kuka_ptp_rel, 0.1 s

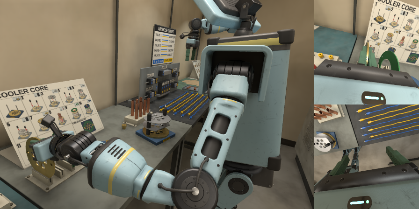R joints 4 128 21 114 129 -86 31, 340 -368 406, 0 0 -100, 0 -100 0, 110. L joints 6 46 13 97 56 -25 -10, 531 538 152, 96 0 -27, 0 -100 0, 3. Torso joints 507. Base. Camera -27 836 493, 41 -85 -32, -89 -46 9

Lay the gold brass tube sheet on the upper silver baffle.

R: PTP_REL {A1 -0.11, A2 0.08, A3 0.05, A4 -0.02, A5 0.03, A6 0.05, A7 0.02}
L: PTP_REL {A1 -2.80, A2 0.35, A3 3.64, A4 3.49, A5 0.10, A6 -2.17, A7 1.34}
L: GRIP(0.0)
